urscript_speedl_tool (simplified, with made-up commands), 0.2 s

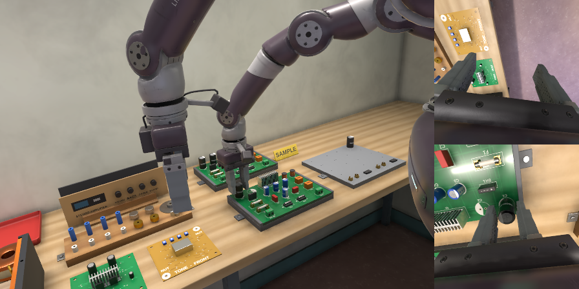R 13 440 774, 0 100 1, -88 0 -47, 33. L -91 248 452, 1 100 0, 15 0 -99, 94. Base. Camera 482, -4 36 93, 99 11 0

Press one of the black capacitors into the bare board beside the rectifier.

right: speedl(in_tool([-0.002, 0.000, -0.003, 0.00, 0.00, 0.00]), a=5)
right: rq_move(151)
left: speedl(in_tool([-0.002, -0.002, 0.001, 0.00, 0.00, 0.00]), a=5)
left: rq_move(0)
set_base([0.000, 0.000, 0.00])
